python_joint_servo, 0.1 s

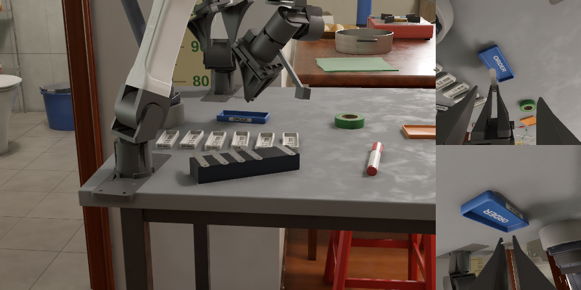R joints 55 25 92 72 49 -103, 194 33 59, -60 27 -75, -42 -91 1, 12. L joints 86 -18 110 78 111 47, 104 106 159, 36 -12 -92, 58 80 12, 73. Camera 450 -1177 360, -25 92 -31, 97 26 -2
right.servo_j([0.968, 0.430, 1.604, 1.262, 0.863, -1.793])
right.gripper.move(0.012)
left.servo_j([1.498, -0.310, 1.926, 1.365, 1.930, 0.819])
left.gripper.move(0.073)

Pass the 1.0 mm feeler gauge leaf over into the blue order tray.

right.servo_j([1.009, 0.519, 1.503, 1.320, 0.910, -1.886])
right.gripper.move(0.009)
left.servo_j([1.497, -0.307, 1.916, 1.377, 1.930, 0.820])
